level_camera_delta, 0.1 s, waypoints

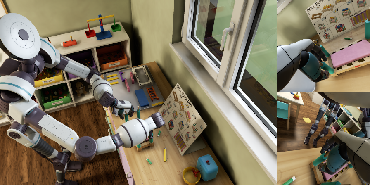R -66 1433 978, 0 100 0, -93 0 37, 35, tips 22 30 153, 34 85 155, 9 86 155. L -156 1432 1183, 0 100 0, -85 0 -52, 35, tips 21 -30 153, 34 -86 155, 9 -85 155. Base. Camera 1564, -3 71 70, 100 5 0

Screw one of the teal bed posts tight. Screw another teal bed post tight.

R499500499499500500497t500502500i500497500m500498500 L500499499500501500499t500501500i500502500m500502500 B500499500
